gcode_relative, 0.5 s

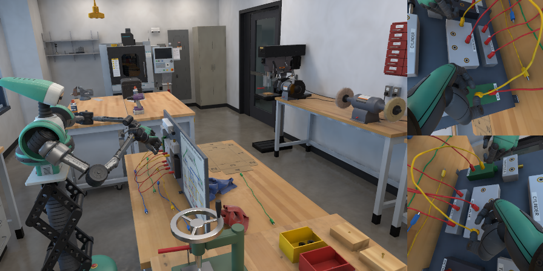R 578 -14 208, 52 -19 -83, 34 94 -1, 7, tips 17 31 107, 18 63 108, 7 44 74, -10 40 66, -22 39 60. L 577 248 197, 57 28 -77, -44 90 1, 7, tips 17 -31 107, 18 -63 108, 6 -43 74, -10 -40 66, -21 -39 59. Base. Camera 374 -1691 854, 27 91 -31, 96 -29 -4

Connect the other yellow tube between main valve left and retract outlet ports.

T1 G91 G1 X-20.5 Y-4.1 Z1.3 A-0.6 B-1.6 C-15.5 S7.5
T2 G91 G1 X-19.6 Y0.3 Z6.4 A-0.5 B0.0 C20.7 S7.1
